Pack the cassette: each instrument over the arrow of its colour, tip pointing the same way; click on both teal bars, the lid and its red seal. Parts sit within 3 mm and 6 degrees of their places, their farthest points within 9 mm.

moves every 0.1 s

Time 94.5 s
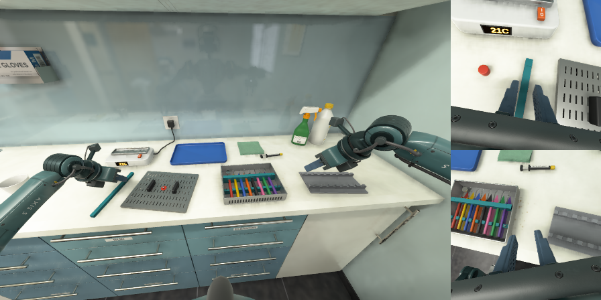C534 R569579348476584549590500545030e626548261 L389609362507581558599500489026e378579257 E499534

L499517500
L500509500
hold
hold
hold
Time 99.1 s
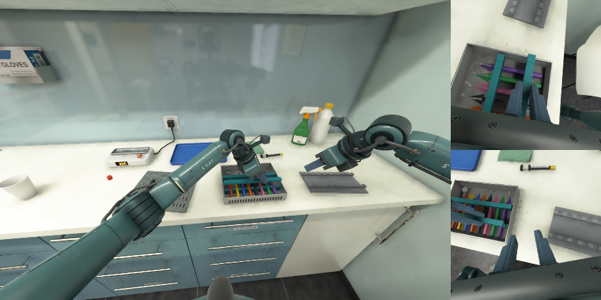C534 R569578348476584549590500545030e626548261 L534598352558581504508500400013e449574300 E499534

hold
hold
L502507500501499501500
L503514499502498501500
L503518499
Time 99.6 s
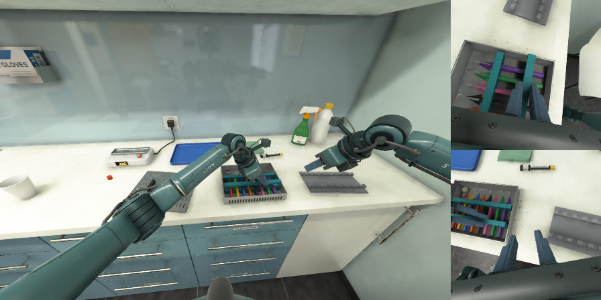C534 R569578348476584549590500545030e626548261 L534602352558581507510502400013e448575300 E499534

L501516499
L500514500
L500513500
L500513500
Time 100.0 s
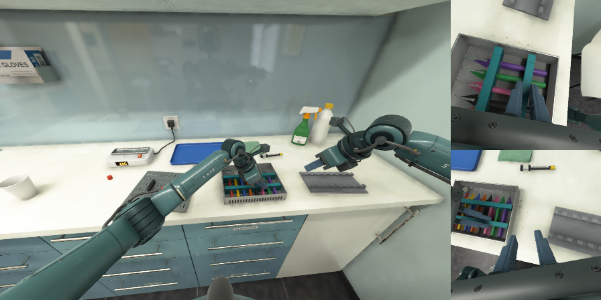C534 R569578348476584549590499545030e626548262 L535606352558581507510502400013e449577299 E499534

L500516500
hold
hold
L500510500
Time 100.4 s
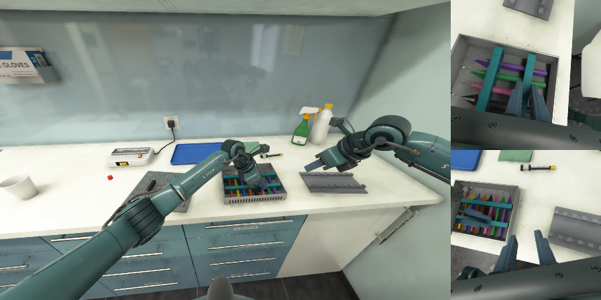C534 R569578348476584549590499545030e626548262 L535606353559581507510502400013e448578299 E499534

L500504500
L501503500
hold
L501503500500500502500
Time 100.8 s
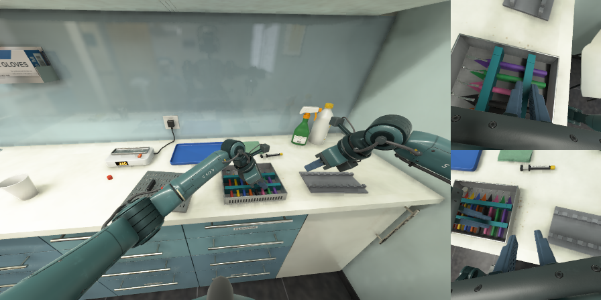C534 R569578348476584549590500545030e626548262 L535606352559581507510502400013e448578299 E499534

hold
L500500500500500500500
hold
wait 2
L501500500500500500515
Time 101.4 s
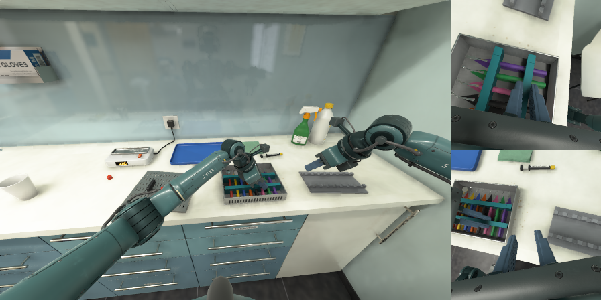C534 R569578348476584549590500545030e626548261 L535606352559581507510502400013e448578298 E499534

hold
hold
hold
hold
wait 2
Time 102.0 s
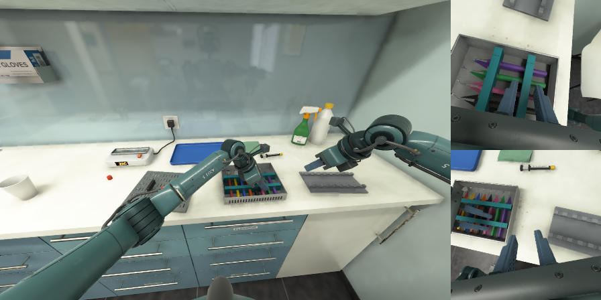C534 R569578348476584549590500545030e626548261 L535606352559581507510502400028e448577298 E499534

L499493500500500501500
L499483500500500502500
L495473500500498501500
L489469500500496500500
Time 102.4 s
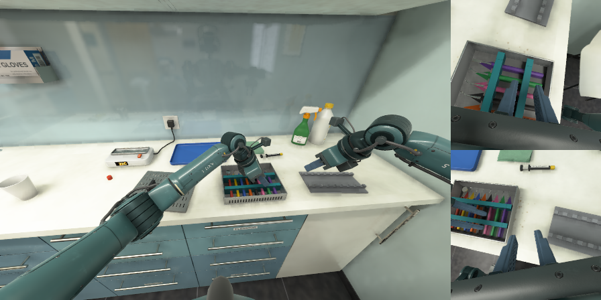C534 R569578348476584549590500545030e626548261 L533598352557581508512502401028e447575300 E499534

L473474502500491500500
L458484502499485500500
L443494502499480500500e454517490
L434497503500477500500e450519485
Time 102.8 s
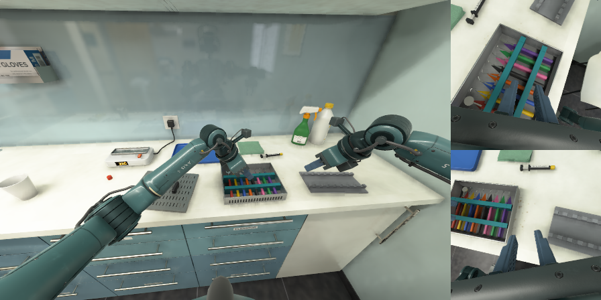C534 R569578348476584549590500545030e626548261 L515591353554581521534502406028e434577299 E499534

L430499504500475500500e449516481
L430499504499475500500e451511479
L429500503499475499500e454509477
L428500503499474500500e456507476
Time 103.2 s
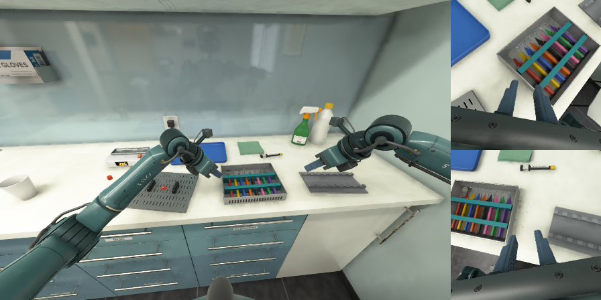C534 R569578348476584549590500545030e626548261 L485591354544581539565501424028e413582291 E499534

L429501503499475500500e459504475
L429502504500475500500e462502474
L428503503500475500500e464500472
L428503503499475500500e467498472
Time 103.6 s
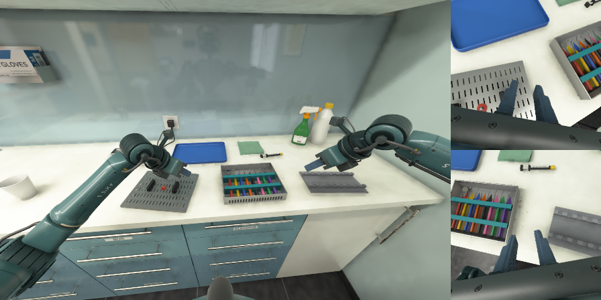C534 R569578348476584549590500545030e626548261 L455591355528581552588500453028e397583280 E499534

L429503502499475500500e470497472
L431505502500476500500
L440508501500479500500
L451511501500483500500
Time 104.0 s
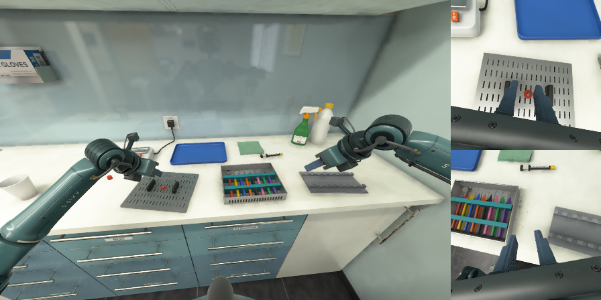C534 R569578348476584549590500545030e626548262 L428594356511581558599499483028e386582268 E499534

L470516501500489500500
L485518501500494501500
L496514500
hold
